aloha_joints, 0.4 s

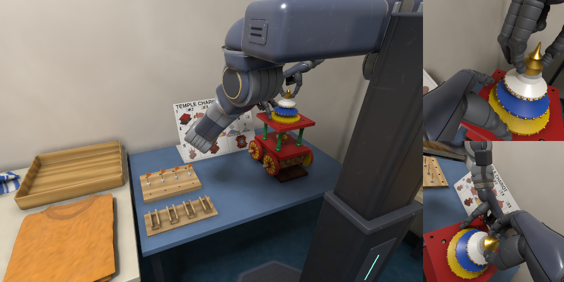R joints 70 101 -89 123 86 -50 23, 412 -170 319, 0 0 -100, 82 57 0, 24, tips 15 28 124, 24 68 125, 6 67 125, -10 42 56, -22 42 51. L joints 11 45 -54 77 75 -63 3, 454 -134 225, -43 -48 -76, -67 74 -8, 96, tips 17 10 122, 24 -104 125, 6 -106 125, -10 -40 66, -22 -39 60. Torso joints 658. Base. Camera -343 458 625, 82 -30 -49, -35 -94 -2
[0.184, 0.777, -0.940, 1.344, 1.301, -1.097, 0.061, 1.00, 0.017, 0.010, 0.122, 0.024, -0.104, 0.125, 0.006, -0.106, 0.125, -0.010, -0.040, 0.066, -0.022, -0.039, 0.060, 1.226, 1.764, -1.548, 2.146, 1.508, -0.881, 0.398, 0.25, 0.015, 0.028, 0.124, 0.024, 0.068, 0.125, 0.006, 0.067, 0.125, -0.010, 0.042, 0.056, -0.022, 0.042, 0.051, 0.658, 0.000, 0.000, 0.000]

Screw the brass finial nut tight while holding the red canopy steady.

[0.181, 0.775, -0.944, 1.331, 1.300, -1.101, 0.056, 1.00, 0.017, 0.009, 0.122, 0.024, -0.105, 0.124, 0.004, -0.102, 0.126, -0.010, -0.040, 0.065, -0.022, -0.039, 0.060, 0.992, 1.732, -1.507, 2.249, 1.105, -1.368, 1.381, 0.10, 0.016, 0.045, 0.119, 0.023, 0.063, 0.124, 0.005, 0.059, 0.122, -0.010, 0.042, 0.056, -0.022, 0.042, 0.050, 0.658, 0.000, 0.000, 0.000]
